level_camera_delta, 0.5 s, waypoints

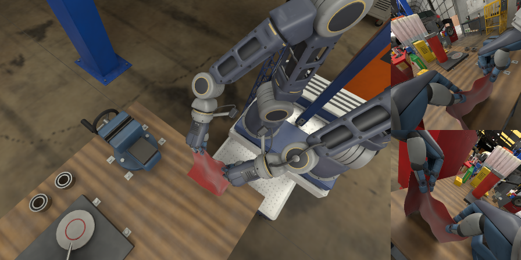R 42 629 243, 21 96 -19, -55 -5 -83, 0, tips 12 32 106, 14 44 106, 5 37 53, -9 36 47. L 109 604 176, -30 88 36, 81 4 58, 0, tips 12 -32 106, 14 -43 106, 5 -38 53, -8 -36 47. Camera 1664, 3 89 45, 100 -3 0

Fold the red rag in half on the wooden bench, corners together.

R522448493522509503500t501513495i502488496m500500500r500500500 L525473493511495488500t501485495i502512495m500500500r500501500
